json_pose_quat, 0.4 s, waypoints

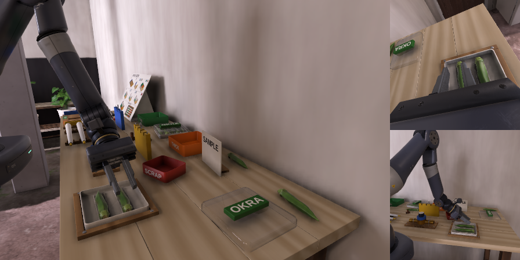R 483 -252 55, 28 -75 -60, -96 -28 -9, 28. Base. Camera 509 -776 329, 26 93 -27, 96 -27 -2
{"arm": {"position": [0.483, -0.252, 0.055], "rotation": [0.237, 0.704, -0.550, 0.381], "gripper": 0.028}, "base": [0.000, 0.000, 0.000]}

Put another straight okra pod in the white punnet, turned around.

{"arm": {"position": [0.506, -0.170, 0.120], "rotation": [0.125, 0.824, -0.412, 0.369], "gripper": 0.034}}
